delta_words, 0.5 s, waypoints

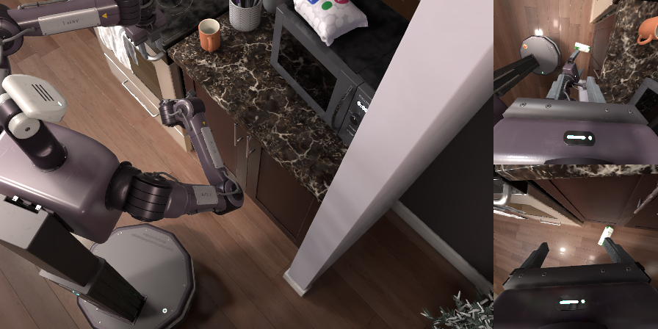R -205 1332 861, 1 84 54, 81 31 -49, 110. L -256 1019 883, 0 100 0, 75 0 66, 42. Camera 2241, 2 90 44, 100 -3 0

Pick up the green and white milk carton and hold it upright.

R right 31 down 90 near 23 tipnear 24 cw 11 tipleft 21 L right 0 tipaway 0
